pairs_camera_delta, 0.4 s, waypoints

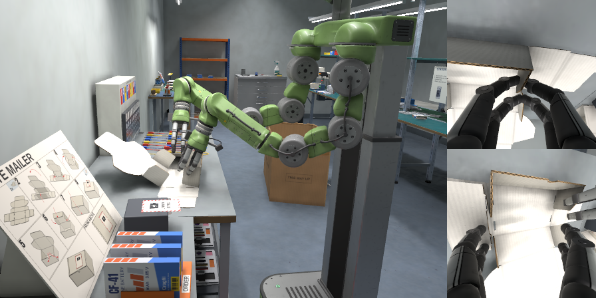R -180 -7 1453, -8 98 -17, 12 -16 -98, 126, tips 19 -68 149, 18 74 146, -18 74 146, -18 -69 148. L -138 72 1300, -43 88 19, 11 27 -96, 0, tips 17 4 146, 18 -9 146, -18 -3 145, -18 6 145. Base. Camera 478, 3 -97 -26

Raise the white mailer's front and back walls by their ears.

R: position x=+0 y=-8 z=+4 rotation rx=-0.4 ry=+0.0 rz=-0.1 grip=-1 thumb thumb_x=+0 thumb_y=-2 thumb_z=+0 index index_x=+0 index_y=-1 index_z=+0 middle middle_x=+0 middle_y=+0 middle_z=+0 ring ring_x=+0 ring_y=-5 ring_z=-2 | L: position x=+2 y=+8 z=+2 rotation rx=-0.2 ry=-0.1 rz=-0.2 thumb thumb_x=+1 thumb_y=-23 thumb_z=-14 index index_x=-3 index_y=+34 index_z=-22 middle middle_x=+0 middle_y=+31 middle_z=-21 ring ring_x=+0 ring_y=-30 ring_z=-20 | base forward=+0 left=+0 turn_left=+0.0
